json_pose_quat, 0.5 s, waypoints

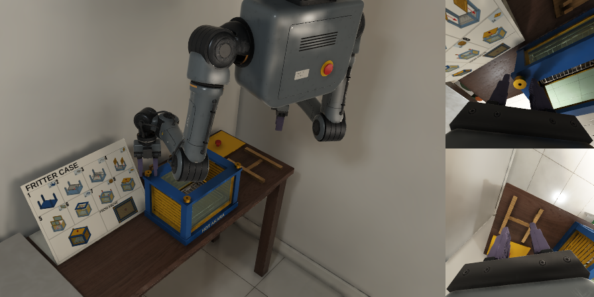R 309 -309 250, 0 0 -100, -77 64 0, 42. L 308 317 221, -15 6 -99, -41 -91 0, 42. Base. Camera -830 835 1195, 66 -49 -57, -55 -83 7
{"right": {"position": [0.309, -0.309, 0.250], "rotation": [0.002, -0.422, 0.907, 0.000], "gripper": 0.042}, "left": {"position": [0.308, 0.317, 0.221], "rotation": [0.016, -0.974, 0.211, 0.078], "gripper": 0.042}, "base": [0.000, 0.000, 0.000]}

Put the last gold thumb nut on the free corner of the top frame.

{"right": {"position": [0.309, -0.309, 0.249]}, "left": {"position": [0.308, 0.316, 0.244], "rotation": [0.019, -0.975, 0.207, 0.079]}}
